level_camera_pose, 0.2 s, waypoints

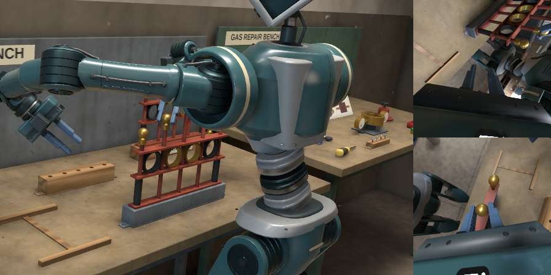R -61 410 1491, -12 82 -56, -98 0 21, 27. L -283 462 1340, 78 62 8, 62 -78 9, 26. Base. Camera 700, 3 29 96, 99 -12 0
R485602623488582444402500521027 L429615585578562508562422509026 B500500500

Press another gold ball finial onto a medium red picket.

R485603623488582443402500521048 L429615585578562507562422509026
